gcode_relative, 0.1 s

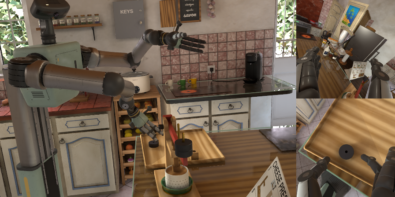R 439 208 80, 34 36 -87, 77 -64 4, 80, tips 0 -50 144, 23 103 129, 0 48 146, -23 102 129. L 694 148 564, 85 -51 -7, -44 -79 44, 126, tips 0 76 145, 23 -74 147, 0 -74 147, -23 -74 147. Base. Camera 846 -1232 675, -26 93 -26, 97 25 -7

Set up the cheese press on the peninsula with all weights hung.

T1 G91 G1 X1.8 Y1.6 Z-4.8 A0.0 B0.0 C0.0 S78.2
T1 M100 (thumb) 0.0 1.3 0.0
T1 M100 (middle) 0.0 -1.7 0.0
